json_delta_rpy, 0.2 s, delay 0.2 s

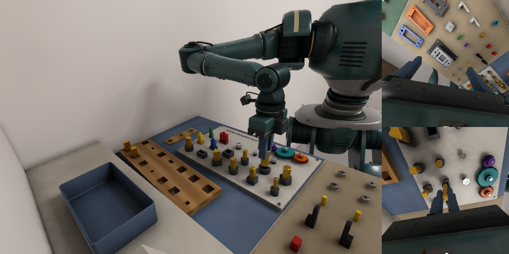R 330 -276 79, 1 -1 -100, -87 50 -1, 12. L 523 98 270, 0 0 -100, 0 -100 0, 110. Base. Camera 853 -295 420, -84 -31 -44, -30 95 -8

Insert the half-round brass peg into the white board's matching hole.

{"right": {"position": {"x": -0.9, "y": -0.5, "z": -4.9}, "rotation": {"roll": 0.2, "pitch": 0.2, "yaw": 0.5}, "grip": 0.06}}
